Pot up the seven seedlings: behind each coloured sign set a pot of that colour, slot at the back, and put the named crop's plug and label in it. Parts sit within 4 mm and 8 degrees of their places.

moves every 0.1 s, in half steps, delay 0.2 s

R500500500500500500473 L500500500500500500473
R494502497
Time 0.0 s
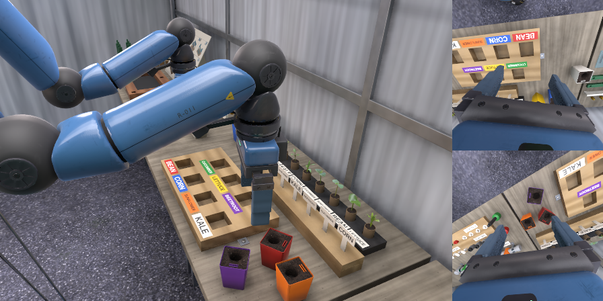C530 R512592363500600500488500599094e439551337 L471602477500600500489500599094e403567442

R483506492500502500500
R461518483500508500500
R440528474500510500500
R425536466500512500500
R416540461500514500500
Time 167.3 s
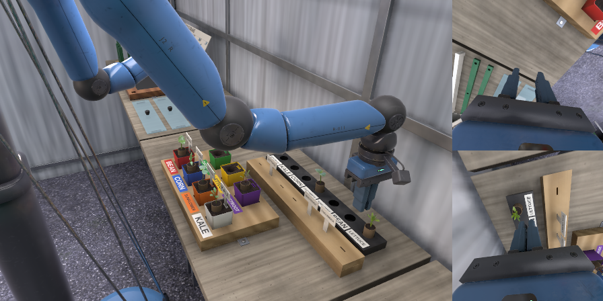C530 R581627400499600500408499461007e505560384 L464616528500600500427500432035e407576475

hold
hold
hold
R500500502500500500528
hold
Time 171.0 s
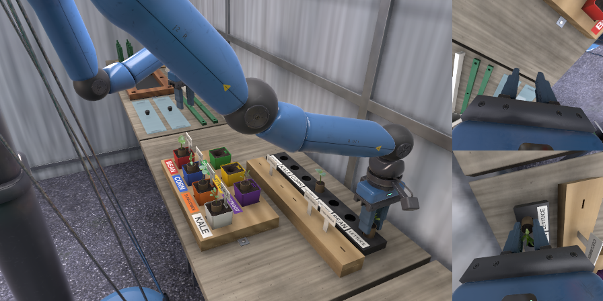C530 R585639399500600500408500460024e510557384 L464616528500600500427500432035e407576475

hold
hold
hold
hold
R492490503
R485480510
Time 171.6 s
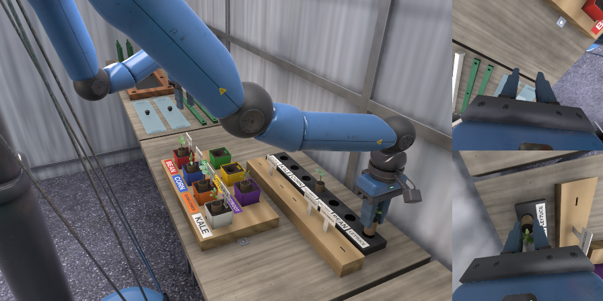C530 R585637399500600500408500460024e509558384 L464616528500600500427500432035e407576475

R471464520
R454448531
R439442539
R429442544
R424450549
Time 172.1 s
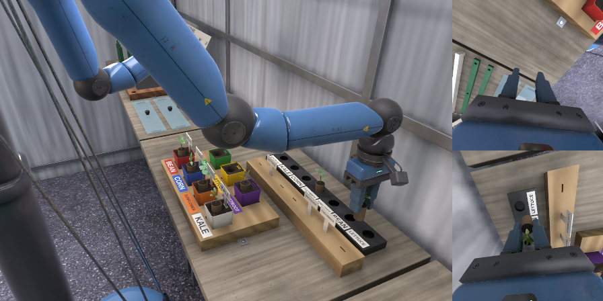C530 R575626406501600500408501460024e497565385 L464616528500600500427500432035e407576475

R421462554
R417474554
R415484556
R413492557
R413498557
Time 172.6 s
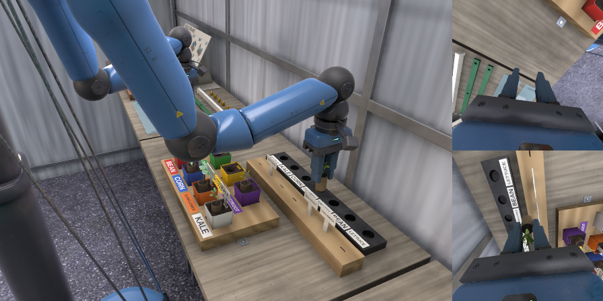C530 R553616420501600500408501460024e481572386 L464616528500600500427500432035e407576475

R413502557
R413502559
R413506559
R415510556
R415516556
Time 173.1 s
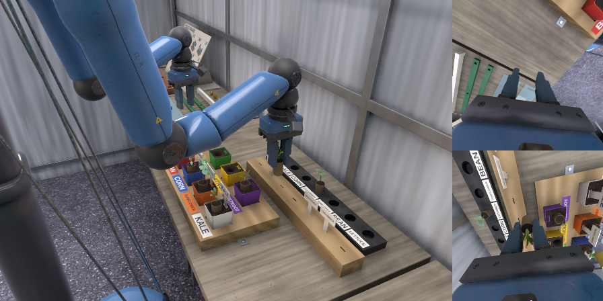C530 R528616435501600500408500460024e468575386 L463616528500600500427500432035e407576475

R415520554
R422522551
R433522544
R454518531
R473512520
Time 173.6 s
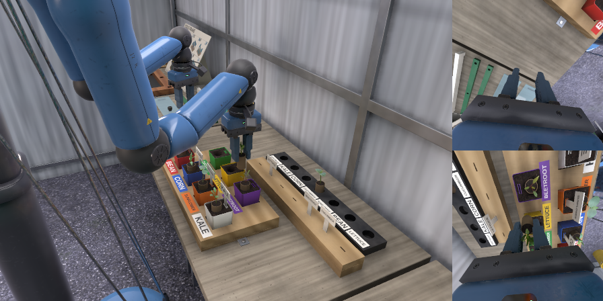C530 R506622449501600499408500460024e461576384 L463616528500600500427500432035e407576475

hold
R498502502
R500500500
hold
hold
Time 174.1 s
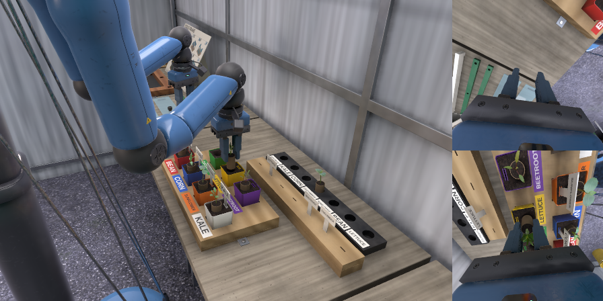C530 R503624451500600500408500460024e460576385 L464616528500600500427500432035e407576475

R500508498
R500518498
R500528498
R500532500
R500526500
R500518500
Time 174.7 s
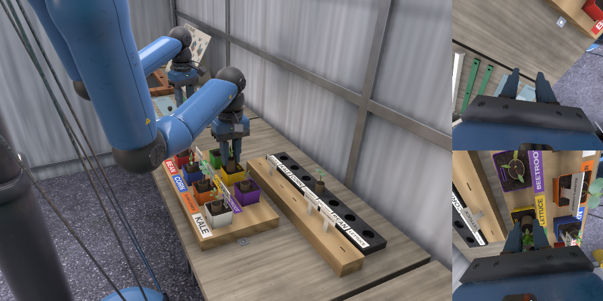C530 R503628451500600500408500460024e460576384 L463616528500600500427500432035e407576475

R498510500
hold
hold
hold
R500500500500500500511
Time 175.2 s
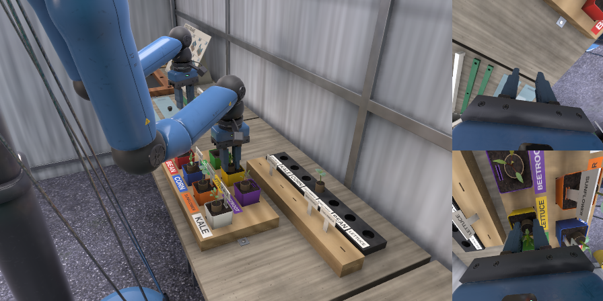C530 R502632451500600500408500460024e460576384 L463616528500600500427500432035e407576475

hold
hold
hold
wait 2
R500492498
R500480498
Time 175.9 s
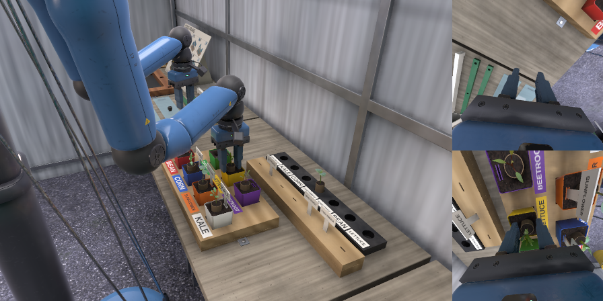C530 R503632451500600500408500460035e460576384 L463616528500600500427500432035e407576475

R500458500
R500434500
R510424499
R530434496
R557458492
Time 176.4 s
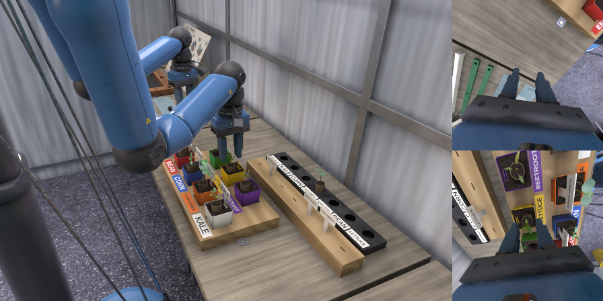C530 R503618451500600500408500460035e461576385 L463616528500600500427500432035e407576475

R583486488
R599508486
R605522485
R603530484
R603532484
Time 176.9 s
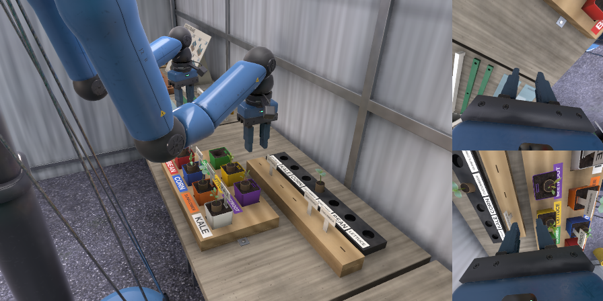C530 R526615448500600500408500460035e472573392 L464616528500600500427500432035e407576475

R601530484
R601530486
R599530486
R591528487
R573524490
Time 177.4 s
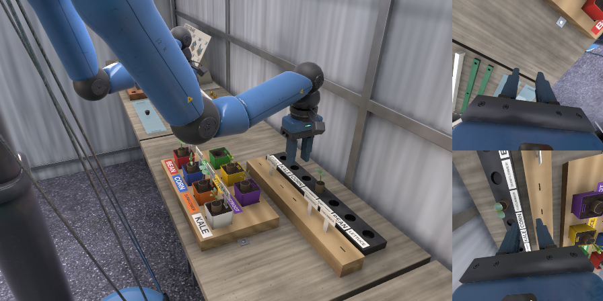C530 R554624445499600500408499460035e489566398 L463616528500600500427500432035e407576475

R550516493
R524506497
R508500499
hold
hold
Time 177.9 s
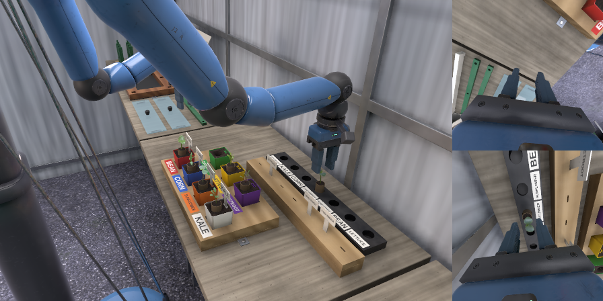C530 R566628443500600500408500460035e498560401 L464616528500600500427500432035e407576475

hold
R500514500
R500530500
R500548500
R500558502
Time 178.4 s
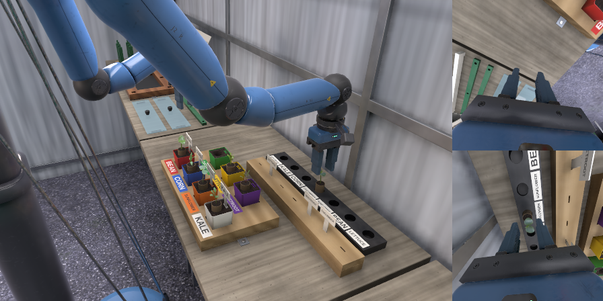C530 R566631443500600500408500460035e499560401 L464616528500600500427500432035e407576475

R500552500
R500534500
R500516500
R500504500
hold
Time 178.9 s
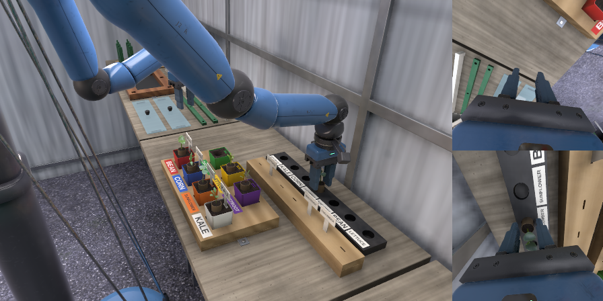C530 R566642443500600500408500460035e502557403 L464616528500600500427500432035e407576475

hold
R500498500500502500497
hold
hold
hold
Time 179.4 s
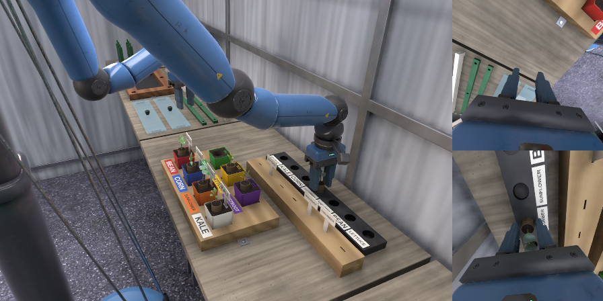C530 R566642443500600500408500461035e502557403 L463616528500600500427500432035e407576475

hold
R498500500500500500497
hold
R500500500500500500497
hold
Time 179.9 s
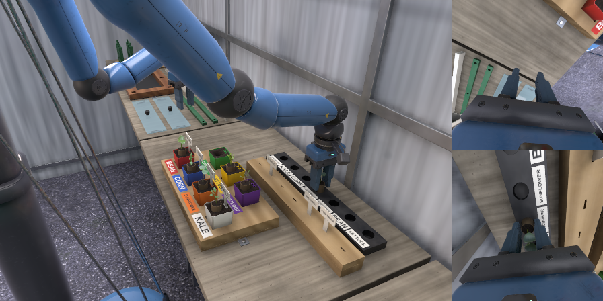C530 R566642443500600500408500461029e502557404 L463616528500600500427500432035e407576475

R500498498500500500497
hold
hold
R500496500500500500497
R500478500
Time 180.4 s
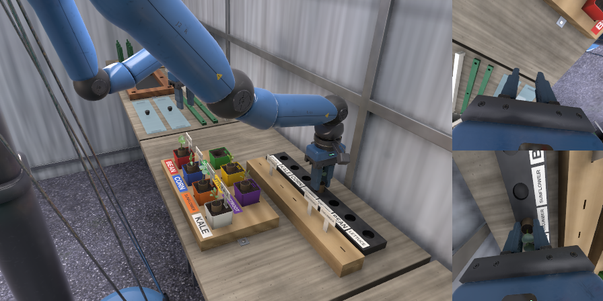C530 R566642443500600500408500461025e502557403 L463616528500600500427500432035e407576475

R500462500
R498470500
hold
hold
hold
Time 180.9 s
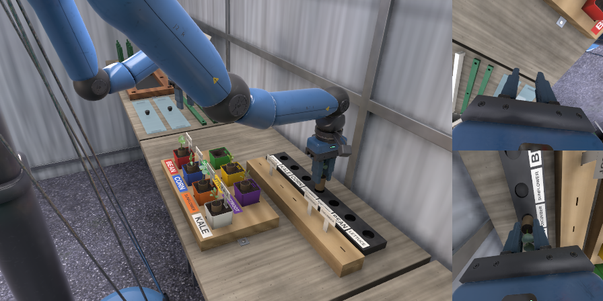C530 R566636443500600500408500461024e500559402 L463616528500600500427500432035e407576475

hold
hold
R492488503
R483476506
R466458515
R448442521
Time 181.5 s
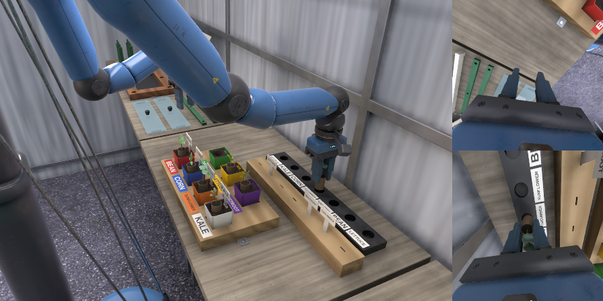C530 R565635444500600500408500461024e498560402 L464616528500600500427500432035e407576475

R431436530
R418442534
R411454539
R405466542
R401480542
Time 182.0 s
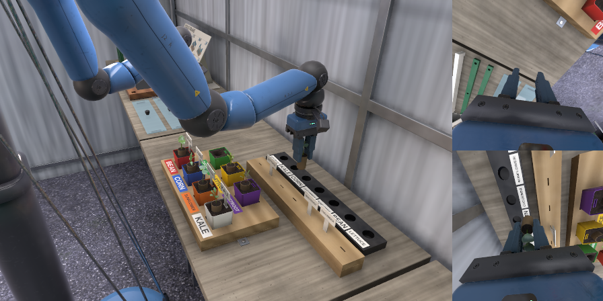C530 R548620451501600500408501461024e484567400 L463616528500600500427500432035e407576475

R399492542
R401500544502498502500
R401506544
R401512542
R403518542
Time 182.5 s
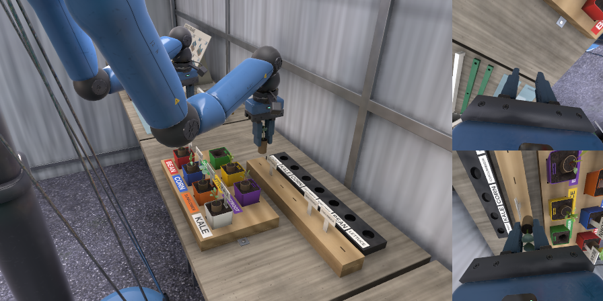C530 R520616462500600500408501460024e472572399 L463616528500600500427500432035e407576475

R411524539
R422526533
R443522524
R466514515
R485506506
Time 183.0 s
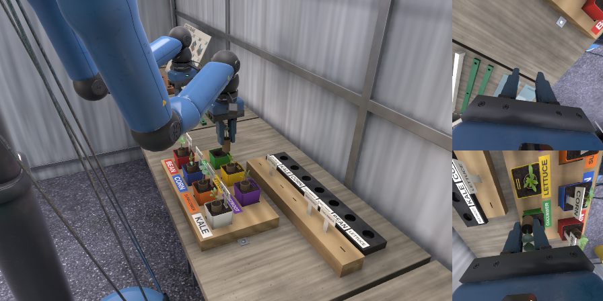C530 R496622472500600500408500460024e464573399 L463616528500600500427500432035e407576475

hold
hold
hold
hold
R502508500
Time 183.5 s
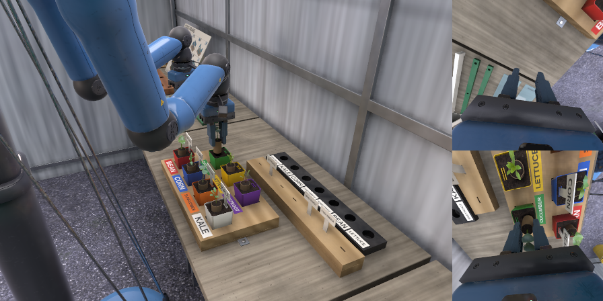C530 R493624473500600501408500460024e464573399 L464616528500600500427500432035e407576475

R502518500
R502528500
R500534500
R500528500
R500518498
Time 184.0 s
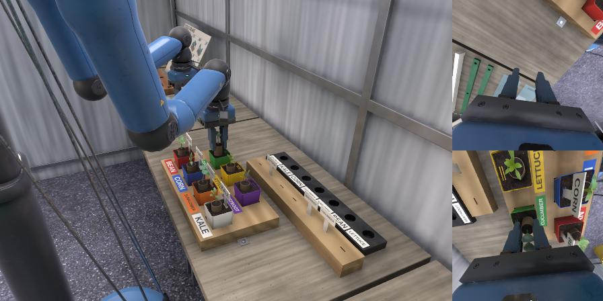C530 R493629473500600501408500460024e464573399 L463616528500600500427500432035e407576475

R500510500
hold
hold
hold
R500500500
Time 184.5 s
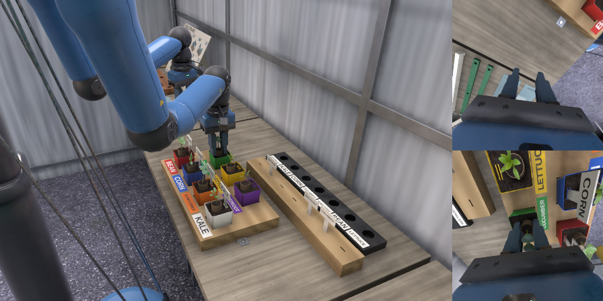C530 R493632473500600501408500460024e464573399 L463616528500600500427500432035e407576475

hold
hold
hold
R500500500500500500510
hold
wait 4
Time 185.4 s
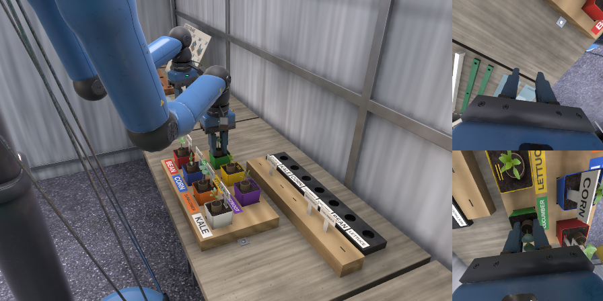C530 R493632473500600500408500460034e464573399 L463616528500600500427500432035e407576475

hold
R500492500
R500480500
R500460500
R500440498
R507432495
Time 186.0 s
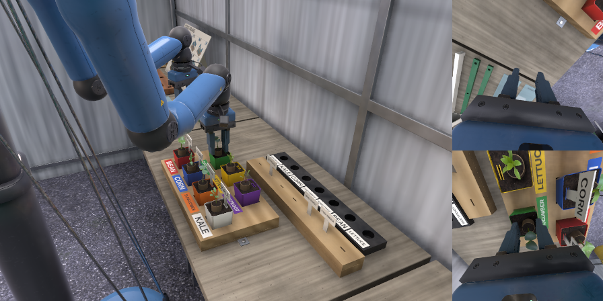C530 R493629473500600501408500460034e464573399 L463616528500600500427500432035e407576475

R517436492
R540456482
R563480471
R576504465
R582520462
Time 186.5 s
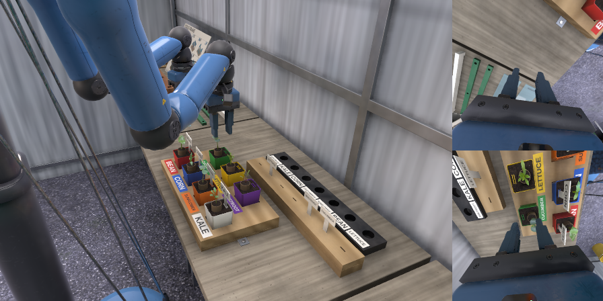C530 R500614470500600501408500460034e467572400 L463616528500600500427500432035e407576475

R584528462
R584532462
R576530465
R564526469498500498500
R547518477
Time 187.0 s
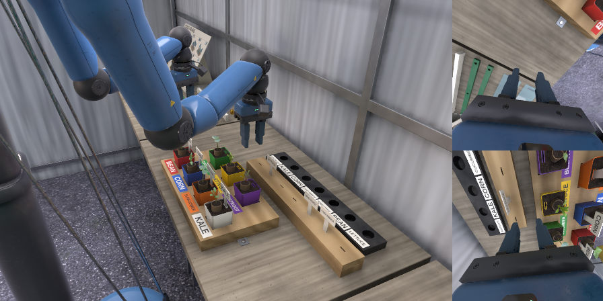C530 R523620461499600501408500460034e474571398 L464616528500600500427500432035e407576475

R530512486
R515506492
R504500497
hold
hold
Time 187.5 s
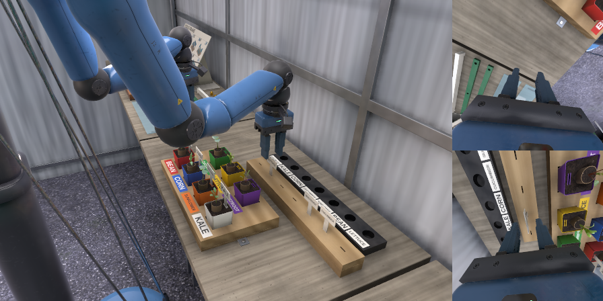C530 R532624456500600500408500460034e477570399 L464616528500600500427500432035e407576475

R500512502500500500478
R502526502
R500532502
R500528500
R500516500
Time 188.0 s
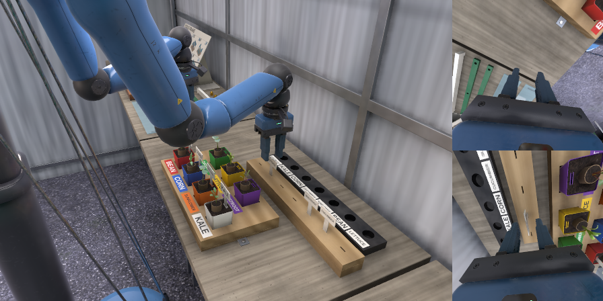C530 R532628456500600500408500460034e478570399 L463616528500600500427500432035e407576475

hold
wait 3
R500500500500500500497
R500500500500500500497
hold
hold
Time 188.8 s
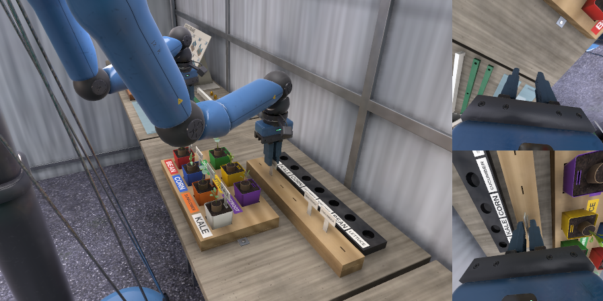C530 R533631457500600500408500460012e478570399 L463616528500600500427500432035e407576475

R500500500500500500497
hold
R500498500500500500497
hold
R500500500
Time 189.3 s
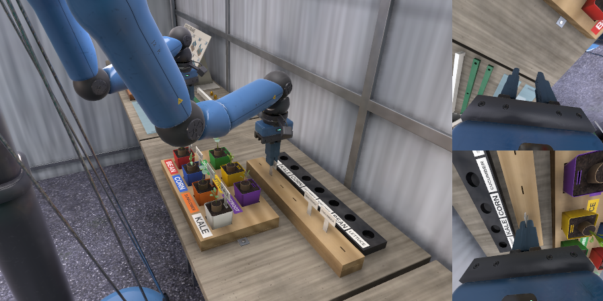C530 R532631457500600500408500460001e478570399 L463616528500600500427500432035e407576475

hold
R500488500
R500466500
R500464498
R500480498
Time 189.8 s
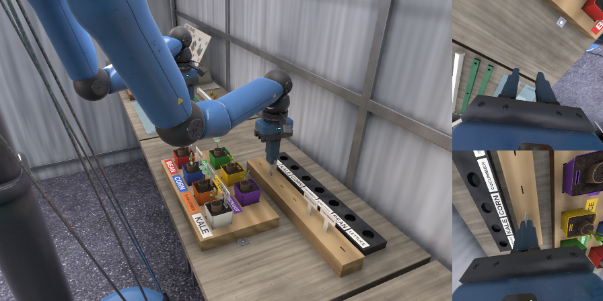C530 R533627457500600500408500460001e478570399 L463616528500600500427500432035e407576475

hold
hold
hold
R490496499
R480490499
R463480497
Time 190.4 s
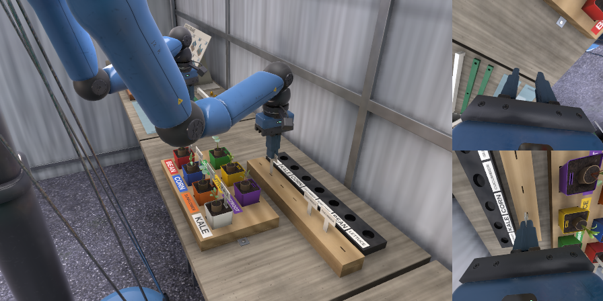C530 R532625456500600500408500460001e477570399 L464616528500600500427500432035e407576475

R447472493
R432466493
R426464492500500500500
R432472493
R447484493
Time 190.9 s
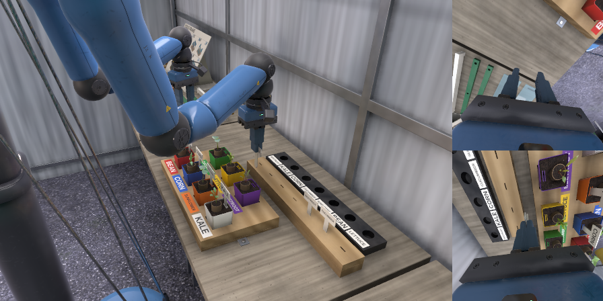C530 R517617455501600500408500460001e468574393 L463616528500600500427500432035e407576475

R467500497
R484510498
R494510499
hold
hold
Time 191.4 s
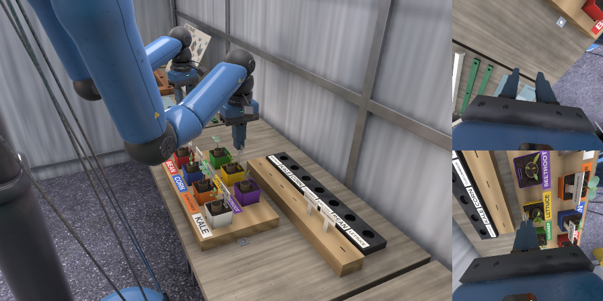C530 R508616454500600500408500460001e464575389 L463616528500600500427500432035e407576475

hold
R500502500
R500506500
R500510500
R500510500
R500510500
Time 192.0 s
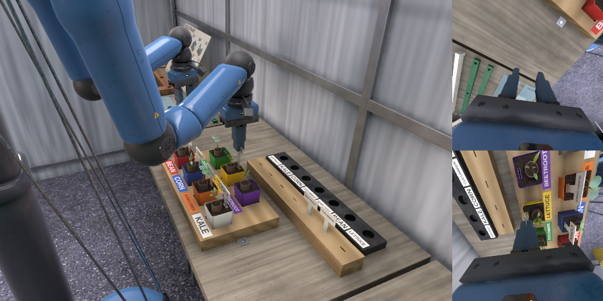C530 R508618454500600500408500460001e464575389 L463616528500600500427500432035e407576475

R500510500
R500510500
R500510500
R500510500
R500510500
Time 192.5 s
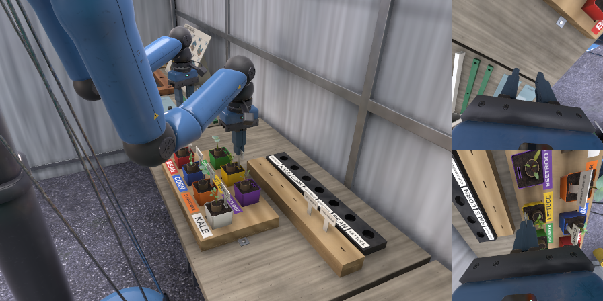C530 R508621454500600500408500460001e464575389 L463616528500600500427500432035e407576475

R500508500
hold
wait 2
R500500500500500500510
R500500500500500500508
hold
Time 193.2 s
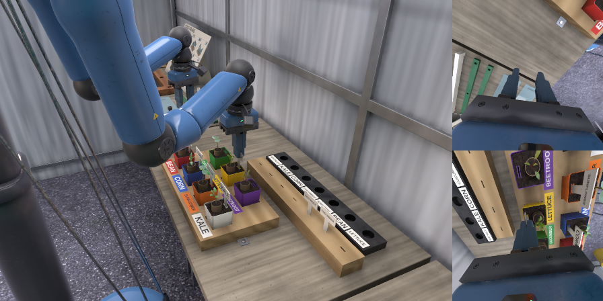C530 R509623454500600500408500460001e464575389 L463616528500600500427500432035e407576475

hold
R500494498
R500482498
R505472493
R516470486
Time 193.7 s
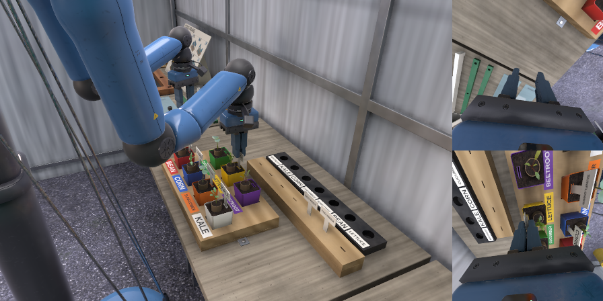C530 R509621454500600500408500460007e464575389 L463616528500600500427500432035e407576475

R532478467
R551494448
R564508435
R569514430
R571514428
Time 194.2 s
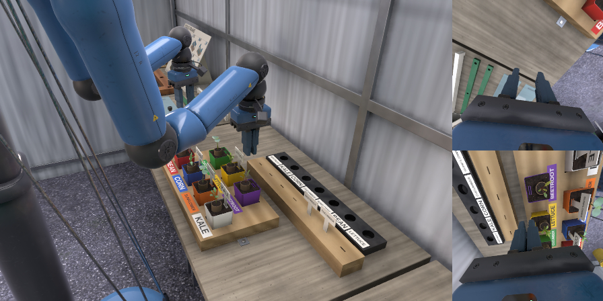C530 R520617443500600500408500460007e466575387 L463616528500600500427500432035e407576475

R571514429
R571516429
R573514429
R569512432
R560512439
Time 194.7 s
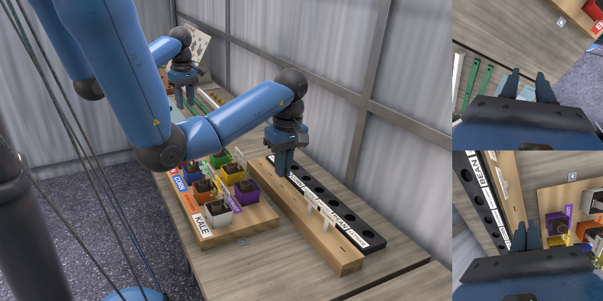C530 R540621424500600500408500460007e472575384 L463616528500600500427500432035e407576475

R548510451
R532506467
R518502483
hold
R500500500
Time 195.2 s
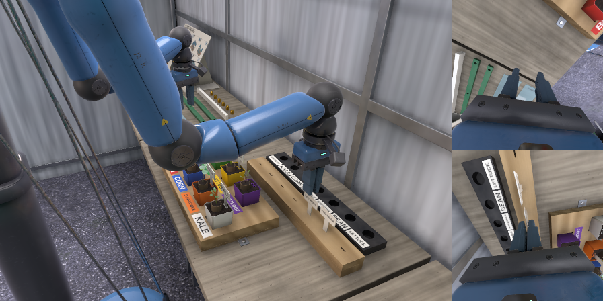C530 R551624412500600500408500460007e478573383 L464616528500600500427500432035e407576475

hold
hold
R500512500502500500506
R500526500
R500532500
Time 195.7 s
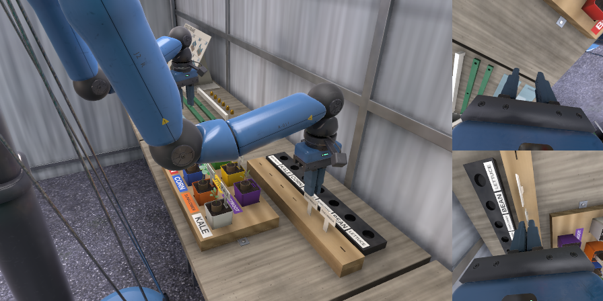C530 R552625413500600500408500460007e477573383 L463616528500600500427500432035e407576475

R500528500
R500516500
hold
hold
hold
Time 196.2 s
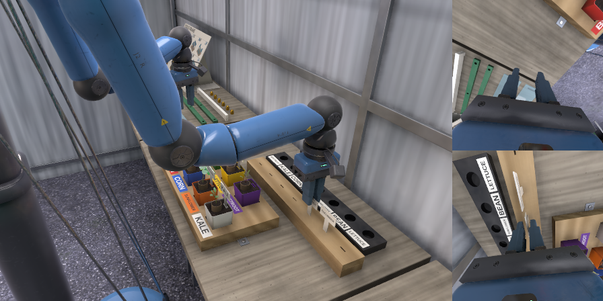C530 R552631413500600501408500460013e477574383 L463616528500600500427500432035e407576475

hold
hold
R498500500500500500496
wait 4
R500498500500500500497
hold
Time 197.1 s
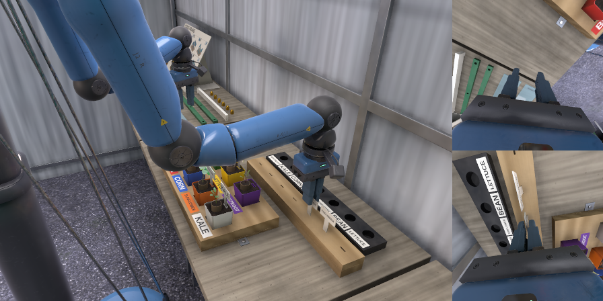C530 R551631413500600501408500460009e477574383 L463616528500600500427500432035e407576475

R500500500500500500497
hold
hold
R500486498
R500466498
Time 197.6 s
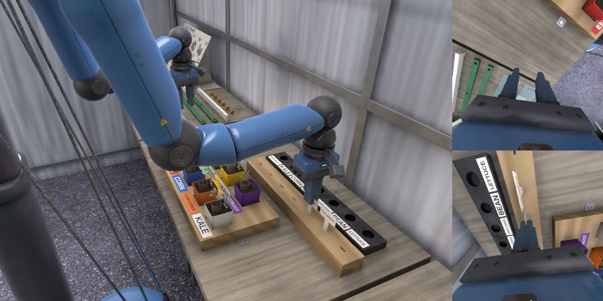C530 R551631413500600501408500460001e477574383 L463616528500600500427500432035e407576475

R500464500
R500480500
hold
hold
hold
